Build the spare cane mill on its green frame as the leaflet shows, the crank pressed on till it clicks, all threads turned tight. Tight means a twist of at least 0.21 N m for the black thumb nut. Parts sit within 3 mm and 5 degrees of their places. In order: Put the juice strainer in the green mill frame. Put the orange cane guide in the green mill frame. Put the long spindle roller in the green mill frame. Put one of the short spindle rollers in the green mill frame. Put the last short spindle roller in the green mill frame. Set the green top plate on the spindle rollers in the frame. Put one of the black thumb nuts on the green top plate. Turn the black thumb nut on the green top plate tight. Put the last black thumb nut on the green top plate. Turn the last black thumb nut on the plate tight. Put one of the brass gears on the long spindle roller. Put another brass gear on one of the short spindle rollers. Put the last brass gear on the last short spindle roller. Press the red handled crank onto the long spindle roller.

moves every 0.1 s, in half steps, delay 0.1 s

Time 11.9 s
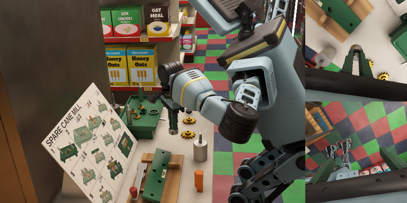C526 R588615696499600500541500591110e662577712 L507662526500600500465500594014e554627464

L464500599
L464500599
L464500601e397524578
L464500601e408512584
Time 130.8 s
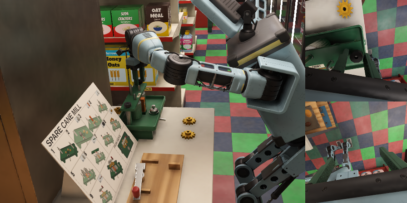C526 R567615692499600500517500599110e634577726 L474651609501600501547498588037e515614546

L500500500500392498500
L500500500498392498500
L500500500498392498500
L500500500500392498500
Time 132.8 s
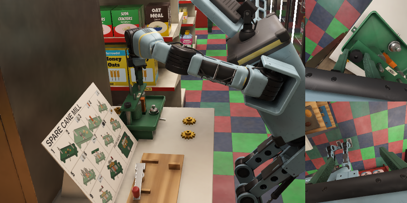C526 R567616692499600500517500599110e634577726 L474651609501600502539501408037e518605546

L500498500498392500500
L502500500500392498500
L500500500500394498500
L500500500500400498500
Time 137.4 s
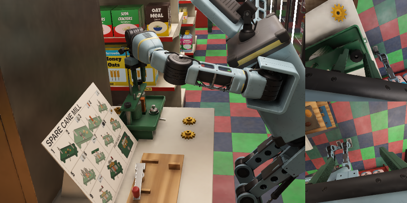C526 R567615692499600500517500599110e634577726 L474651609501600501573498569037e516614546

L500500502500414498500
L500500500500396498500
L500500500500392498500
L500500498498392498500
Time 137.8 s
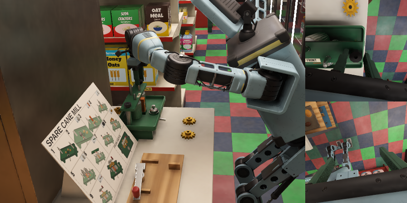C526 R567615692499600500517500599110e634577726 L474651609501600502529498596037e516613546

L500500498498394498500
L500500500500392500500e502488498
L500500500500392500500
L500500500500392498500
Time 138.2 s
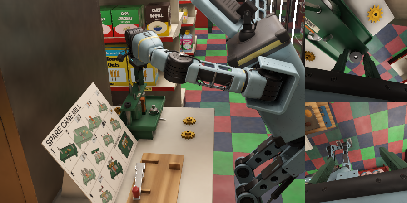C526 R567615692499600500517500599110e634577726 L474651609501600501451499587037e516612546

L502502500500392498500
L500500500498392498500
L500498500498392498500
L500500502500392500500e504484499
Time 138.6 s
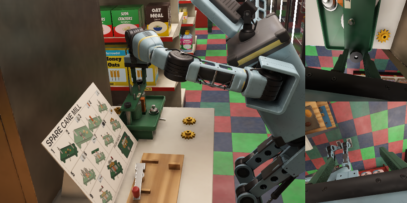C526 R567616692499600500517500599110e634577726 L474651609501600501401501514037e516610546

L500500500500392500500
L500500498500392498500
L500500500500392498500
L500500500498394498500
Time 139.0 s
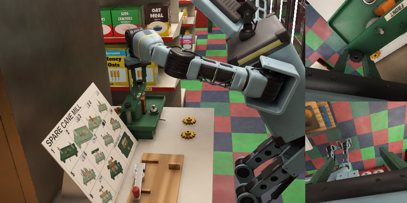C526 R567615692499600500517500599110e634577726 L474651609501600502416502446037e517608545

L500500500498394498500
L500500500498392500500
L500500500500392500500
L500500500500392498500
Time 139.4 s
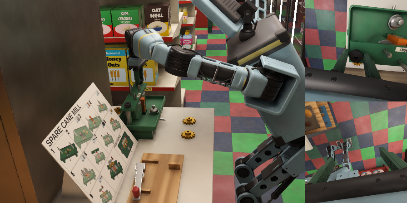C526 R567616692499600500517500599110e634577726 L474651609501600501480501402037e518606546

L500500500500392498500e507482503
L500500500498392498500
L500498500498392498500
L500500500500392498500
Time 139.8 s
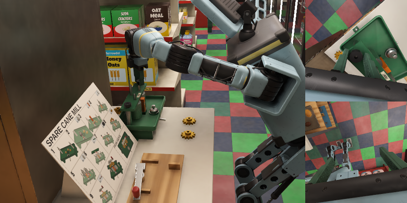C526 R567616692499600500517500599110e634577726 L474651609501600501557501418037e519603546

L500500500500392498500
L500500500498392498500
L500500500498400500500
L500500500500438500500
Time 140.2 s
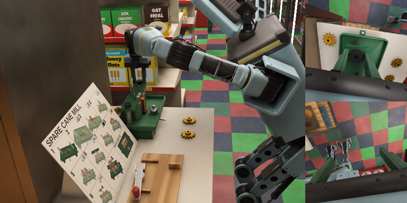C526 R567615692499600500517500599110e634577726 L474651609501600501599499485037e520601547

hold
L500500500500496500500
L500500500500500500486
hold
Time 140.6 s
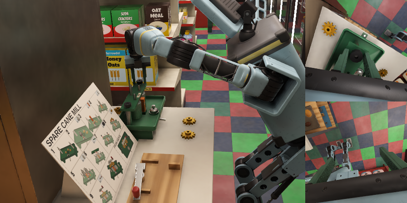C526 R567615692499600500517500599110e634577726 L474651609501600502599499513037e520600547

hold
hold
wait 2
L500500500500546500490
L500500500500590500500
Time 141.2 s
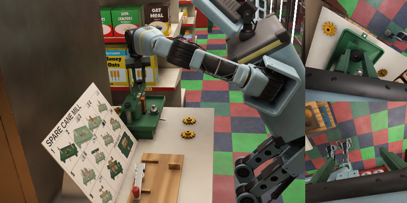C526 R567615692499600500517500599110e634577726 L474651609501600502599499513029e520600547

L500500500500606502500
L500500500502606502500
L500500500502606502500e497506496
L500500500502608502500
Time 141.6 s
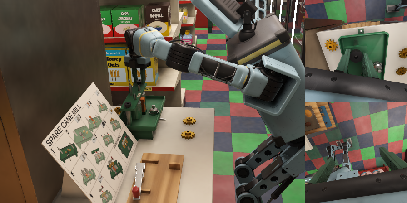C526 R567616692499600500517500599110e634577726 L474651609501600501583499444029e519603546

L500500500502608502500
L500498500504608501500
L500498500504608501500
L500498500504610501500
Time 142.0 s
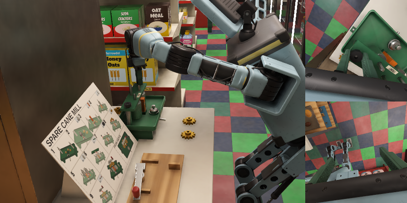C526 R567616692499600500517500599110e634577726 L474651609501600500517500401029e518605547

L500498500504608501500
L500498500506608501500
L500498500506608499500
L500498500504608499500
